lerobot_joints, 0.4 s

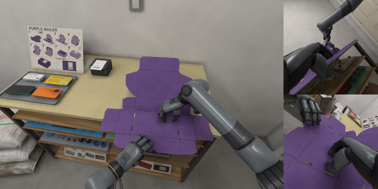R joints 38 29 -36 90 70 -81 -45, 554 -58 869, -4 -9 -100, 1 100 -9, 27, tips 16 24 124, 25 67 124, 6 68 123, -15 70 121. L joints -33 24 -38 120 2 5 -2, 390 38 849, 61 -43 -67, -55 38 -75, 60, tips 17 -9 124, 27 -85 125, 6 -85 125, -16 -86 121. Torso joints 687. Base. Camera 127 13 1445, 71 11 -70, 15 -99 0
{"right_j1.pos": 37.6, "right_j2.pos": 28.9, "right_j3.pos": -36.2, "right_j4.pos": 90.1, "right_j5.pos": 69.7, "right_j6.pos": -81.0, "right_j7.pos": -44.7, "right_grip.pos": 28, "right_thumb_x.pos": 16.4, "right_thumb_y.pos": 23.8, "right_thumb_z.pos": 123.7, "right_index_x.pos": 25.3, "right_index_y.pos": 66.8, "right_index_z.pos": 123.6, "right_middle_x.pos": 5.6, "right_middle_y.pos": 67.8, "right_middle_z.pos": 123.3, "right_ring_x.pos": -14.7, "right_ring_y.pos": 70.2, "right_ring_z.pos": 120.9, "left_j1.pos": -32.8, "left_j2.pos": 23.9, "left_j3.pos": -38.4, "left_j4.pos": 119.9, "left_j5.pos": 1.5, "left_j6.pos": 5.4, "left_j7.pos": -2.3, "left_grip.pos": 62, "left_thumb_x.pos": 16.6, "left_thumb_y.pos": -8.6, "left_thumb_z.pos": 123.8, "left_index_x.pos": 27.0, "left_index_y.pos": -84.9, "left_index_z.pos": 124.7, "left_middle_x.pos": 5.6, "left_middle_y.pos": -85.0, "left_middle_z.pos": 124.9, "left_ring_x.pos": -16.1, "left_ring_y.pos": -85.8, "left_ring_z.pos": 121.4, "t1.pos": 687.0, "forward.pos": 0.0, "left.pos": 0.0, "turn_left.pos": 0.0}

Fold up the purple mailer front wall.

{"right_j1.pos": 37.7, "right_j2.pos": 28.5, "right_j3.pos": -36.9, "right_j4.pos": 88.6, "right_j5.pos": 69.2, "right_j6.pos": -80.8, "right_j7.pos": -45.2, "right_grip.pos": 33, "right_thumb_x.pos": 16.6, "right_thumb_y.pos": 23.8, "right_thumb_z.pos": 123.6, "right_index_x.pos": 25.8, "right_index_y.pos": 73.4, "right_index_z.pos": 125.8, "right_middle_x.pos": 5.6, "right_middle_y.pos": 72.4, "right_middle_z.pos": 126.0, "right_ring_x.pos": -15.0, "right_ring_y.pos": 70.1, "right_ring_z.pos": 120.9, "left_j1.pos": -30.3, "left_j2.pos": 21.8, "left_j3.pos": -37.4, "left_j4.pos": 119.2, "left_j5.pos": 1.8, "left_j6.pos": 2.6, "left_j7.pos": -1.8, "left_grip.pos": 62, "left_thumb_x.pos": 16.7, "left_thumb_y.pos": -8.3, "left_thumb_z.pos": 123.8, "left_index_x.pos": 27.0, "left_index_y.pos": -85.2, "left_index_z.pos": 124.7, "left_middle_x.pos": 5.6, "left_middle_y.pos": -84.7, "left_middle_z.pos": 124.8, "left_ring_x.pos": -16.1, "left_ring_y.pos": -86.5, "left_ring_z.pos": 121.3, "t1.pos": 686.1, "forward.pos": 0.0, "left.pos": 0.0, "turn_left.pos": 0.0}
